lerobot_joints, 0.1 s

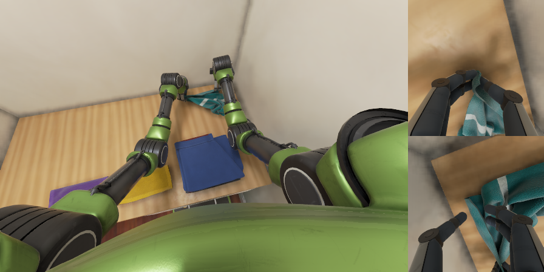R joints 0 33 75 -8 -64 -170, 744 -231 896, 8 -2 -100, -98 16 -8, 32, tips 0 -25 146, 12 23 146, -12 24 146. L joints -19 35 65 10 -55 166, 721 -24 863, 9 -5 -99, 85 -51 10, 0, tips 0 7 143, 12 -7 145, -12 -8 145. Torso joints 598. Base. Head -12 64. Camera 96 -14 1582, 43 -9 -90, -21 -98 0
{"right_j1.pos": -0.5, "right_j2.pos": 32.7, "right_j3.pos": 75.4, "right_j4.pos": -7.6, "right_j5.pos": -63.6, "right_j6.pos": -170.0, "right_grip.pos": 25, "right_thumb_x.pos": 0.0, "right_thumb_y.pos": -25.1, "right_thumb_z.pos": 145.8, "right_index_x.pos": 11.5, "right_index_y.pos": 23.4, "right_index_z.pos": 146.3, "right_middle_x.pos": -11.5, "right_middle_y.pos": 23.9, "right_middle_z.pos": 146.4, "left_j1.pos": -19.5, "left_j2.pos": 35.3, "left_j3.pos": 65.1, "left_j4.pos": 9.9, "left_j5.pos": -55.1, "left_j6.pos": 166.0, "left_grip.pos": 0, "left_thumb_x.pos": 0.0, "left_thumb_y.pos": 7.3, "left_thumb_z.pos": 143.4, "left_index_x.pos": 11.5, "left_index_y.pos": -6.7, "left_index_z.pos": 144.8, "left_middle_x.pos": -11.5, "left_middle_y.pos": -8.3, "left_middle_z.pos": 145.3, "t1.pos": 597.6, "forward.pos": 0.0, "left.pos": 0.0, "turn_left.pos": 0.0, "pan.pos": -12.1, "tilt.pos": 63.9}

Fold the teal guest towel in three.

{"right_j1.pos": -0.4, "right_j2.pos": 32.8, "right_j3.pos": 75.0, "right_j4.pos": -7.6, "right_j5.pos": -63.3, "right_j6.pos": -170.0, "right_grip.pos": 25, "right_thumb_x.pos": 0.0, "right_thumb_y.pos": -25.4, "right_thumb_z.pos": 145.8, "right_index_x.pos": 11.5, "right_index_y.pos": 23.7, "right_index_z.pos": 146.4, "right_middle_x.pos": -11.5, "right_middle_y.pos": 24.2, "right_middle_z.pos": 146.5, "left_j1.pos": -19.5, "left_j2.pos": 35.3, "left_j3.pos": 65.0, "left_j4.pos": 9.9, "left_j5.pos": -55.1, "left_j6.pos": 166.1, "left_grip.pos": 0, "left_thumb_x.pos": 0.0, "left_thumb_y.pos": -16.4, "left_thumb_z.pos": 128.1, "left_index_x.pos": 11.5, "left_index_y.pos": 12.3, "left_index_z.pos": 135.4, "left_middle_x.pos": -11.5, "left_middle_y.pos": 12.7, "left_middle_z.pos": 134.9, "t1.pos": 597.6, "forward.pos": 0.0, "left.pos": -0.2, "turn_left.pos": 0.0, "pan.pos": -12.1, "tilt.pos": 64.0}
